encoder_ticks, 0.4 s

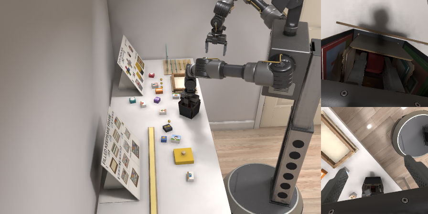R joints 120 38 -116 125 -71 16 -90, 441 -261 312, -1 0 -100, -99 11 1, 102. L joints 81 -10 -127 60 -55 9 -122, 539 1 27, 0 0 -100, -95 31 0, 28. Torso joints 829. Base. Camera 182 1648 1321, 25 -76 -60, -95 -30 -2
3411,2481,728,3469,1235,2226,1025,102,2972,1934,603,2734,1427,2148,656,28,829,0,0,2048

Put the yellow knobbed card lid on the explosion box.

3412,2481,728,3470,1235,2225,1025,102,3001,1946,620,2773,1411,2147,672,28,829,0,0,2048
